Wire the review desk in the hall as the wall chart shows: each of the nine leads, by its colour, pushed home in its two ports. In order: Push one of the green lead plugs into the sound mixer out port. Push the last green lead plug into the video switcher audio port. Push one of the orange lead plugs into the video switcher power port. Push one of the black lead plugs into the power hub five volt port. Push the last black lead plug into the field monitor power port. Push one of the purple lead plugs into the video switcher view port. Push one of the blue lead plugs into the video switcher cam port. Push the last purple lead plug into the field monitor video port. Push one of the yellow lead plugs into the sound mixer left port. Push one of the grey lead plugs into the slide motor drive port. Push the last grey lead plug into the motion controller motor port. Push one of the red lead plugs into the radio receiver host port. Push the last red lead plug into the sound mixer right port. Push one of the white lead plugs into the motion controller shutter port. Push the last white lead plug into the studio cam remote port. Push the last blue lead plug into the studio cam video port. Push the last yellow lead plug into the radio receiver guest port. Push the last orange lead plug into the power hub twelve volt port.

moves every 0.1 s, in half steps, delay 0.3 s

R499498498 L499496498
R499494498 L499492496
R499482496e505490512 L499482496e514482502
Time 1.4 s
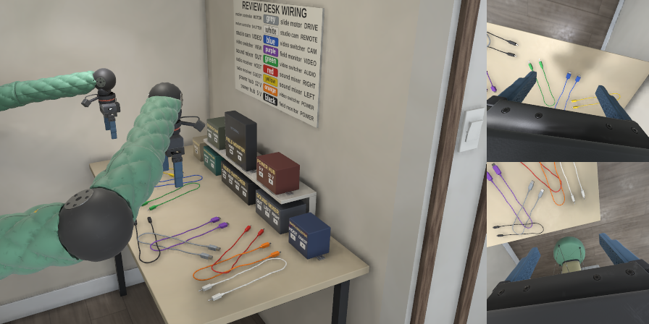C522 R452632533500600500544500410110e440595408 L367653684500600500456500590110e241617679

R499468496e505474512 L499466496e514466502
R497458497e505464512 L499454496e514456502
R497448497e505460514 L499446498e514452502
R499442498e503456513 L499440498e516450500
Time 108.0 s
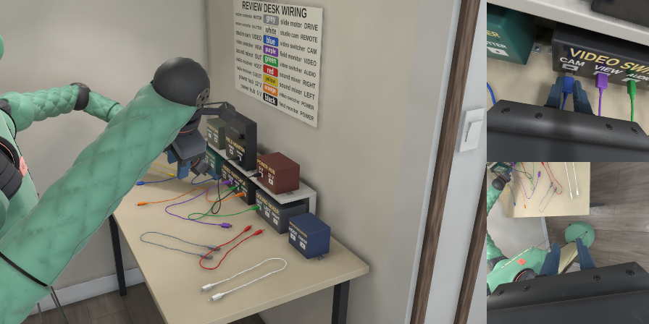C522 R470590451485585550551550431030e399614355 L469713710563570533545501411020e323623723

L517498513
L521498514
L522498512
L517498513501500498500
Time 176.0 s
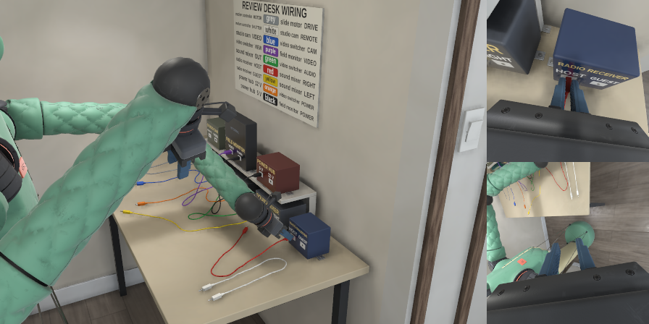C522 R470590451484585550551550431030e400612355 L538713586563571533545501411011e419625650

L494492498501500498500
L487486494
L475476491
L457462489500496500500
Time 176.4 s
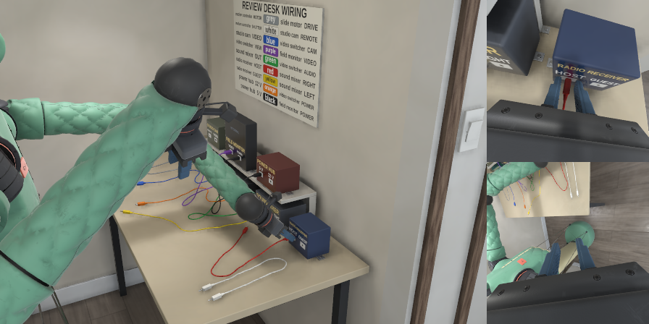C522 R470590451484585550551550431030e399613355 L539713586564570532545500411025e419625650

L439452490499488502500e497476510
L416450498497476503500e497478512
L399456513497462503500e494488513
L392480533499448504500e493508511
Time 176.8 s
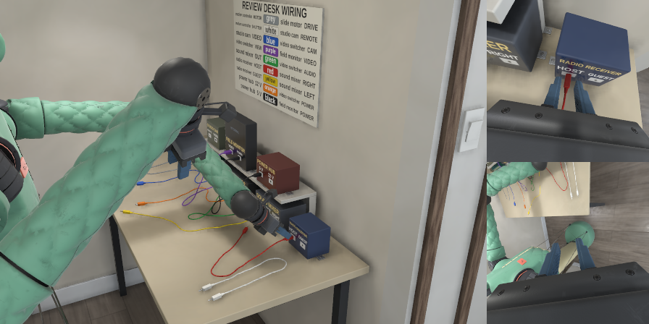C522 R470590451484585550551550431030e399613355 L534708584564570533546500411025e418623653

L392500550499438502500e491530510
L403518555500438500500e492538506
L420528551502444501500
L445524537504458501500
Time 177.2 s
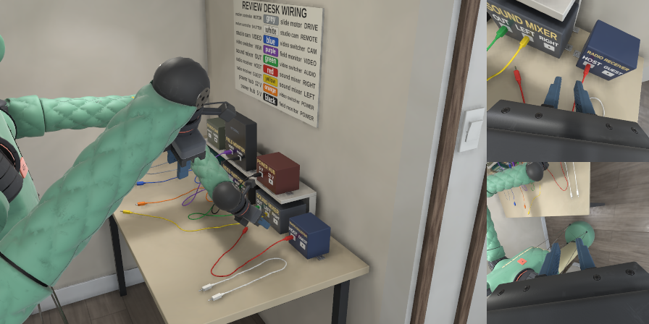C522 R470590451485585550551550431030e399613355 L514700586552572547568499426025e416618658

L465516524504474501500e505510489
L482506512502488501500e510496484
hold
L496498501500498500500
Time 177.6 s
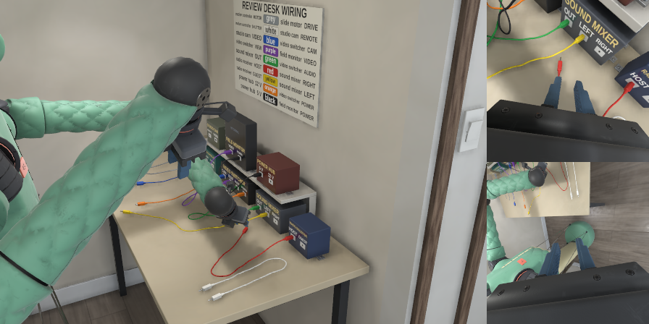C522 R470590451484585550551550431030e399613355 L497705597530571564591500458025e413626661

hold
L499498504
L503506513
L505516526
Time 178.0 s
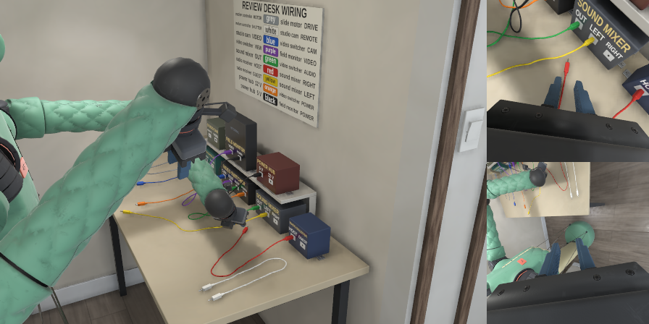C522 R470590451485585550551550431030e399613355 L495706598526571566593500463025e414624661

L512530547500498500500
L521542561
L518544557500498500500
L511538542
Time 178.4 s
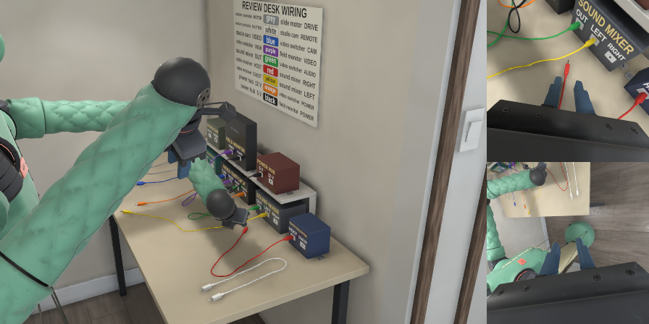C522 R470590451484585550551550431030e399613355 L496708601526571566593500463025e413625662

L506524522
L502512509499500498486
L498508501
L496508501
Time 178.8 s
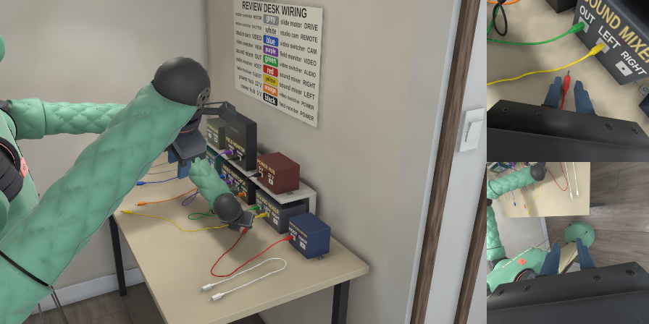C522 R470590451485585550551550431030e399613355 L500718612524571566594501465025e410630664

L498506501
L498502501
hold
L498500501500500500494
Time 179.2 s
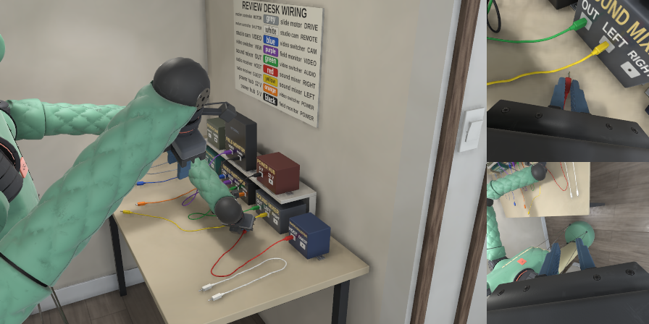C522 R470590451485585550551550431030e399613355 L501720613525571566594500465012e410631665

L498498501500500500494
L498498501500500500494
hold
hold
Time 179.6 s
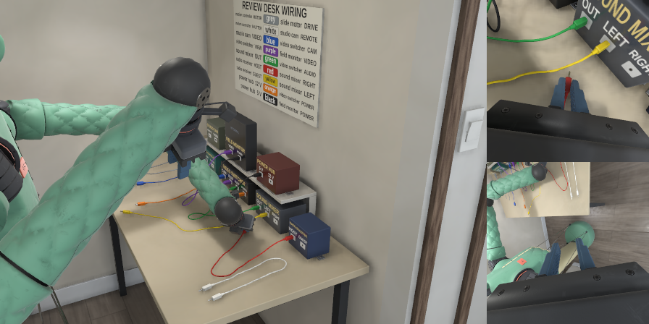C522 R470590451485585550551550431030e399613355 L501721613525571566594500465011e410632665

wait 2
L496484499500502500500
L495464497500506500500
L490434491498516501500e498456514
L488412484498528501500e490434528
L497402479498544501500
L512408476497556503500
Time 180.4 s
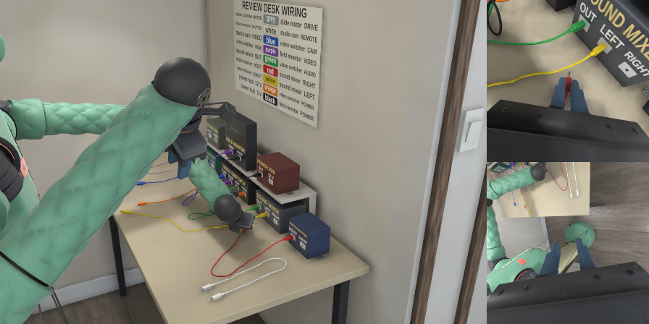C522 R470590451484585550551550431030e399613355 L500718613526571566593500463011e409630666

L538440483498560501500
L556488490501558498500e491482512
Re506496502 L565532499502548494500e503510495
L561560504502534494500
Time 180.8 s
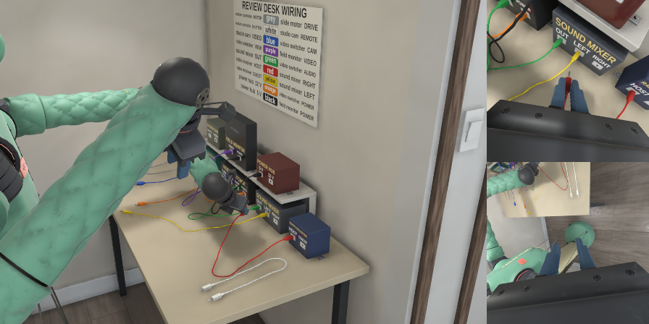C522 R470589451485585550551550431030e399613355 L501698608544572553576500435011e405613674

L545568508501520496500
L532552511501510496500
L516538508501504498500
L507520506e513518481
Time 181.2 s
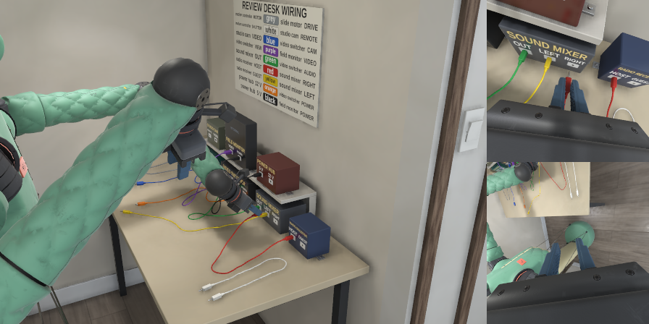C522 R470590451484585550551550431030e399613355 L514703607561571535549500413011e404614676

L501508502
hold
L498500501
hold
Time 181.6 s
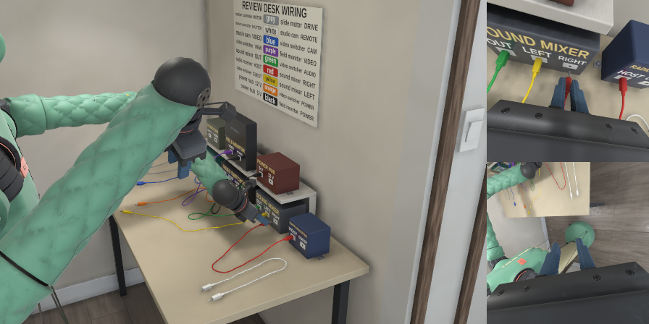C522 R470590451485585550551550431030e399613355 L519712609564570532545500411011e405619674

hold
hold
hold
L495496503
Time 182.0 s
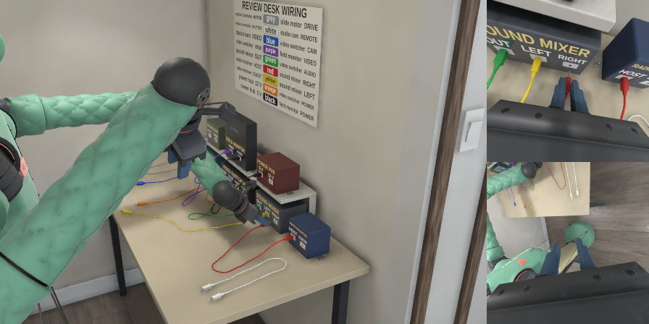C522 R470590451484585550551550431030e399613355 L519713609564570532545500411011e405619674

hold
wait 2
L503496503
L512496507
L520496511
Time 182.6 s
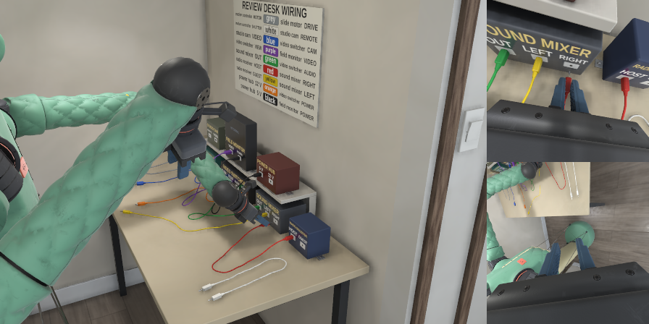C522 R470590451485585550551550431030e399613355 L519713609564570532545500411011e405619674

L523496514
L522496512
L518496511
L512496509
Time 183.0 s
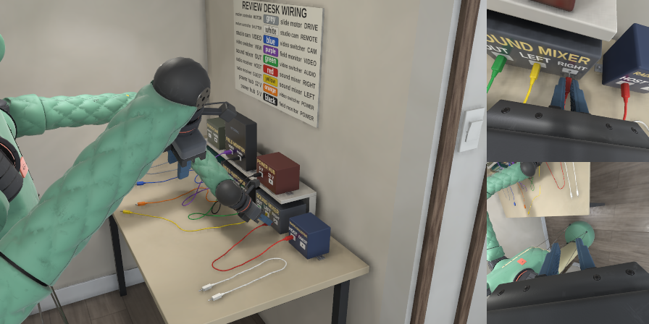C522 R470590451485585550551550431030e399613355 L523712611564570532545500411011e405620674

hold
L509496506
L507496506
L508496508
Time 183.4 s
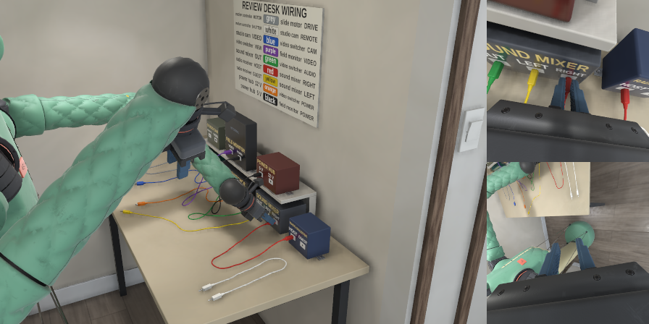C522 R470590451485585550551550431030e399613355 L525712612563571532545500411011e406620673

L510496509
hold
hold
L499498502501500498500
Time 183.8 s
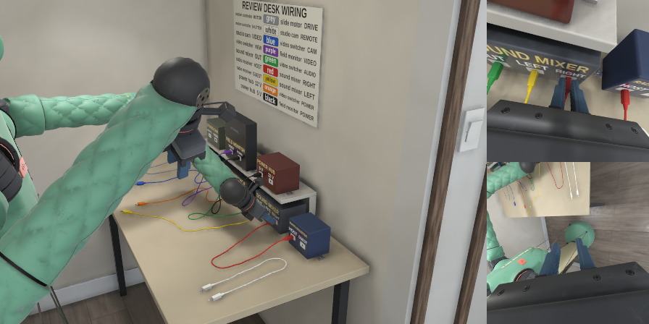C522 R470590451485585550551550431030e399613355 L525712612563571532545500411011e406620673

L499498502501500496514
hold
L501496504
hold
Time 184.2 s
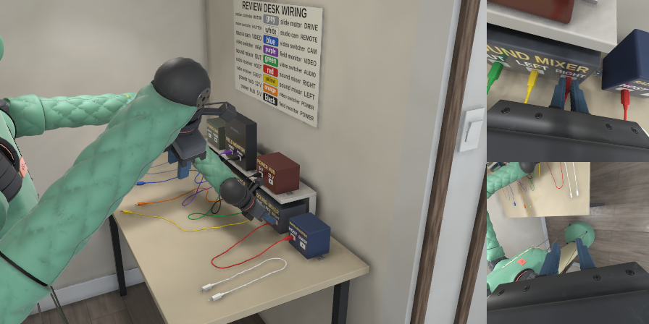C522 R470590451484585550551550431030e399612355 L525712612563571532545500411011e406620673

L494492498
L487486494
L478476490
L462460480499506502500
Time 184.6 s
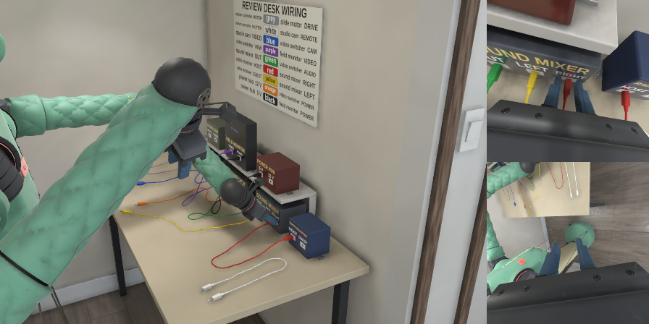C522 R470590451484585550551550431030e399613355 L526712612564570532545500411025e406620673

L447448465499512504500e493466512
L441440449496526507500e489450518
Re508500502 L441438435495540511500e485450517
Re508496502 L453454427495554517500e491452512
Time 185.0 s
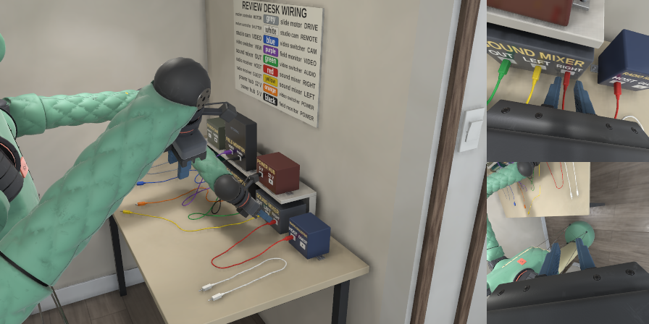C522 R470590451484585550551550431030e399613355 L520706609564571530543500410025e404617675

L471466424497566520500e501446498
L482488429501572521500e510450484
L492494438501570519500e520454472
L495498443502566517500e527456462
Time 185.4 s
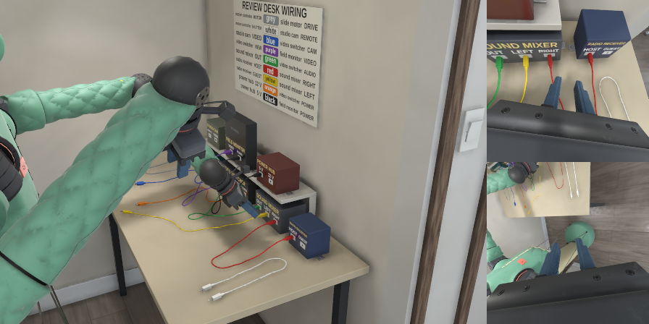C522 R470589451485585550551550431030e399612355 L509695594563578507510500400025e400605681

L495496447503562513500e530460456
L491496448504562509500e529484460
L487496447504562507500e524522473
L482498443503566505500
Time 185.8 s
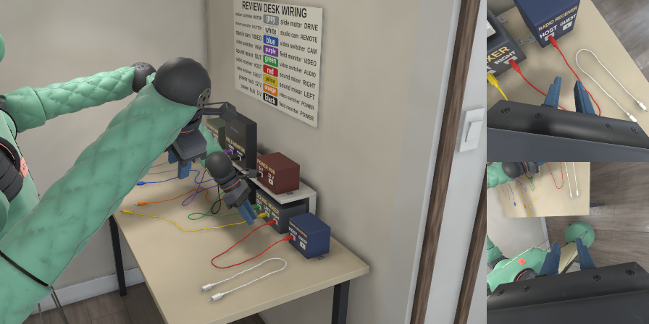C522 R470590451484585550551550431030e399613355 L507695580548585479460500408025e402594677

L480498437501570502500
L478498434500574500500
L477498432498576499500
L474498433494574498500
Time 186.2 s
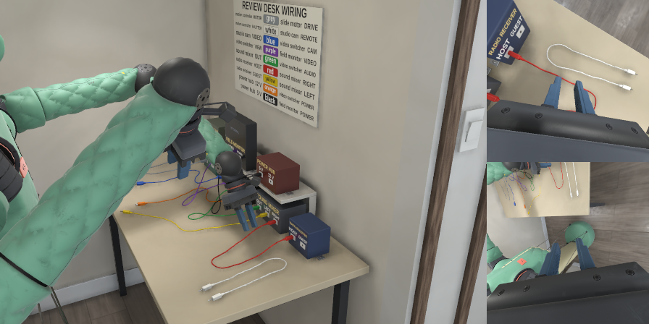C522 R470590451485585550551550431030e399613355 L505695568529588463422500437025e406594672

L470502432490574499500
L468510435488572499500
L464518434485572500500
L462528432482572504500e537582417
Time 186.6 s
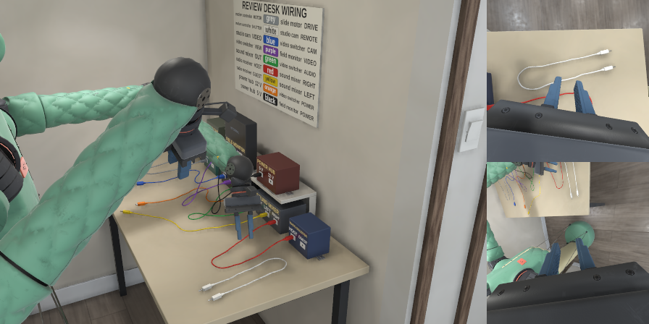C522 R470590451484585550551550431030e399613355 L500695553505587451401499489025e410611668

L466538435481572507500e539580399
L472540443483570510500e539574386
L481536454485562510500e538560380
L490530466487550509500
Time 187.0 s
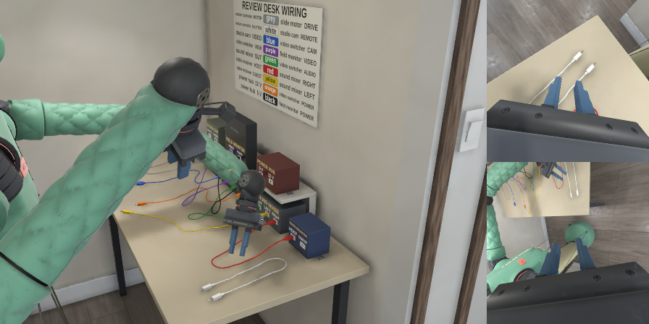C522 R470590451485585550551550431030e399613355 L493701538474581447410500543025e416628656

L496520482492534508500
L498512491497522505500
hold
hold
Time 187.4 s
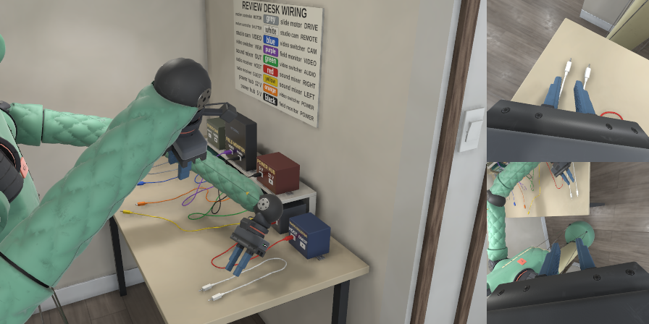C522 R470590451484585550551550431030e399613355 L490709529447572455436500577025e423640635

hold
hold
hold
hold
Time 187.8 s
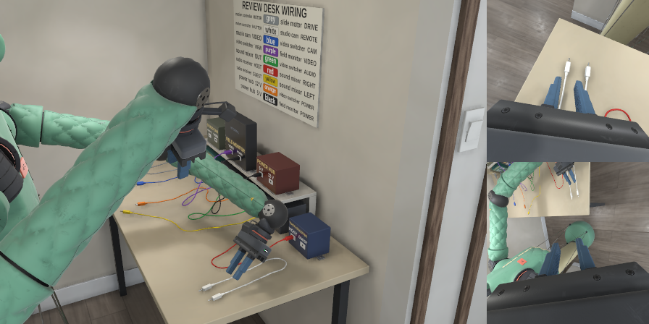C522 R470590451485585550551550431030e399612355 L490710528443571458441500581025e424642628

L496498499
hold
hold
hold
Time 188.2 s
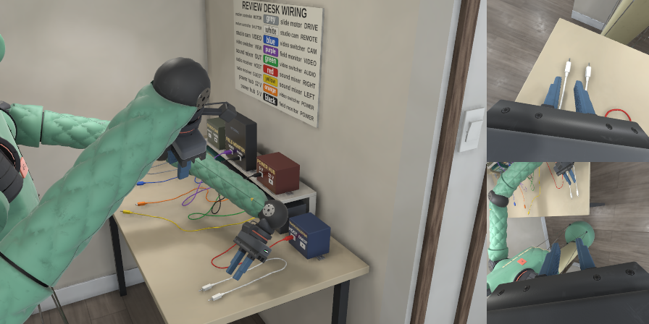C522 R470590451485585550551550431030e399612355 L491710528443571458441500581025e424642628

L482506489500502500500
L467518477
L453530467
L449536466
L461530475
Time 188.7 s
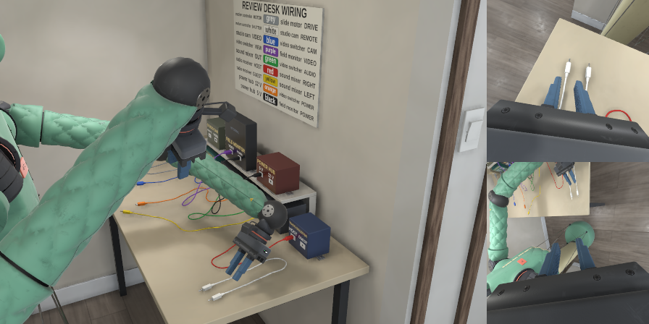C522 R470590451485585550551550431030e399612355 L489711527443571459441500581025e424642628

L478522488500500500486
L492512498
L496510499
hold
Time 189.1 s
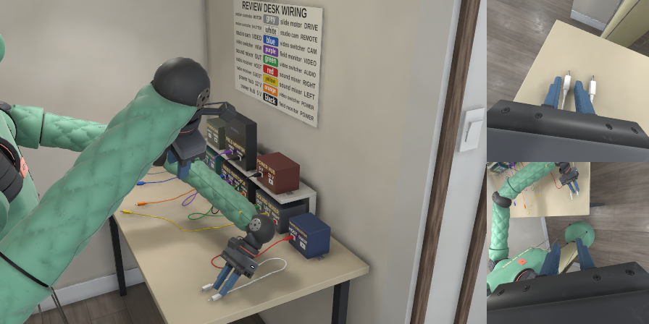C522 R470590451485585550551550431030e399612355 L480719520442571459442500581025e423648628

L498502501
L498500501499500498494
L498500501501500498494
L498500501500500500494
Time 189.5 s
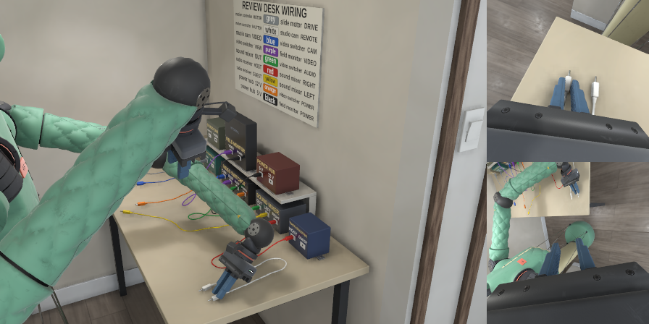C522 R470590451485585550551550431030e399612355 L479721520442571459442499581012e422649628

hold
hold
L498486501
L495468505501498498500e506482500
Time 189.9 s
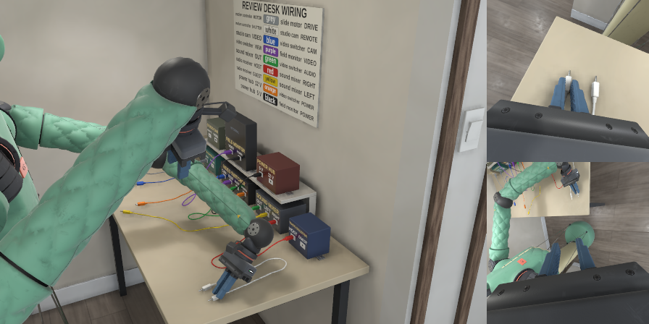C522 R470590451485585550551550431030e399612355 L479721520442571459442500581011e422649628

L493440512501492498500
L490416522503488497500
L484398531503482497500
L481386539503476495500
